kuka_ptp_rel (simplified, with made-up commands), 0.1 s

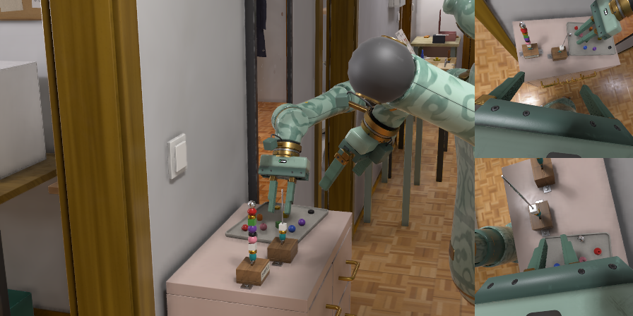R joints 93 47 -95 99 -98 67 -52, 520 -145 86, 8 47 -88, 99 -16 0, 27. L joints 129 30 -104 142 -130 77 -114, 374 40 223, 48 -30 -83, -53 -85 0, 110. Torso joints 302. Camera 362 1358 617, 16 -95 -26, -99 -16 -2

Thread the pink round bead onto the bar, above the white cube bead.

R: PTP_REL {A1 -0.54, A2 0.26, A3 0.21, A4 -3.70, A5 1.66, A6 0.92, A7 -4.82}
